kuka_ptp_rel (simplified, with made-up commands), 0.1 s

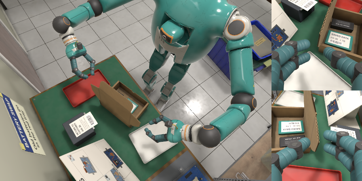R joints 51 51 -13 88 100 -74 29, 566 -179 227, 27 80 -53, 96 -16 24, 20, tips 0 -19 145, 12 18 146, -12 18 146. L joints 54 50 -17 83 97 -76 42, 578 186 199, 24 -75 -61, -95 -30 -1, 20, tips 0 19 145, 12 -18 147, -12 -17 147. Torso joints 473. Base. Camera 782 206 911, -38 -22 -90, -61 79 6

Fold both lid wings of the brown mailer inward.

R: PTP_REL {A1 -0.42, A2 0.53, A3 -0.49, A4 0.33, A5 -0.54, A6 0.17, A7 3.69}
R: GRIP(20.3)
L: GRIP(20.0)
